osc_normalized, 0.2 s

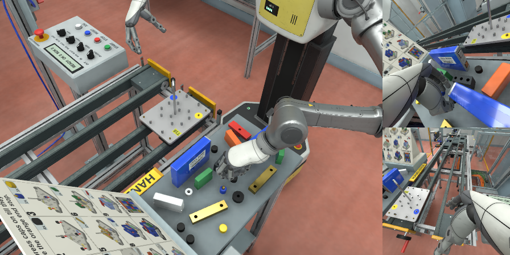R 564 -228 173, -25 46 -85, 96 -1 -29, 104, tips 9 -10 133, 25 112 135, 7 113 135, -11 113 131. L 657 307 46, 0 0 -100, -87 50 0, 33, tips 15 -26 134, 25 -75 136, 6 -75 135, -11 -43 71. Base. Camera 1049 573 815, -41 -48 -78, -77 64 0

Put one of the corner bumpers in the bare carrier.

[0.000, 0.000, 0.000, 0.000, 0.000, 0.000, -1.00, 0.000, 0.000, 0.000, 0.000, 0.000, 0.000, 0.000, 0.000, 0.000, 0.000, 0.000, 0.000, 0.005, 0.001, -0.055, 0.005, 0.006, -0.007, 0.37, 0.000, 0.000, 0.000, 0.000, 0.000, 0.000, 0.000, 0.000, 0.000, 0.000, 0.000, 0.000, 0.000, 0.000, 0.000]
